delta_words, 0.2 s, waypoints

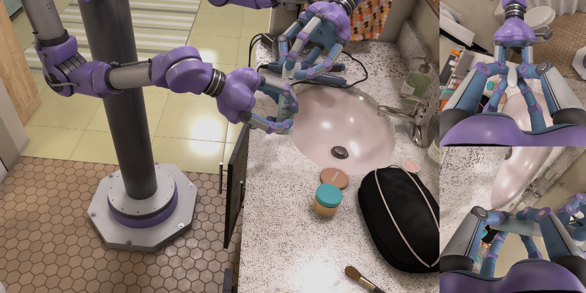R 169 559 685, 89 46 2, 46 -88 -13, 29, tips 0 -24 177, 24 -1 177, 0 24 177, -24 2 177. L 179 470 748, -61 51 -60, -74 -10 67, 26, tips 0 22 178, 23 -1 178, 1 -24 178, -23 1 178. Camera 674, 1 70 72, 100 -2 0

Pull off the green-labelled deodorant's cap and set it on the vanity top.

R right 0 close 15t500519489i474503484m501473484r527496483 L up 3 away 3 tipaway 0 close 15t500481488i470504481m499529482r530497481
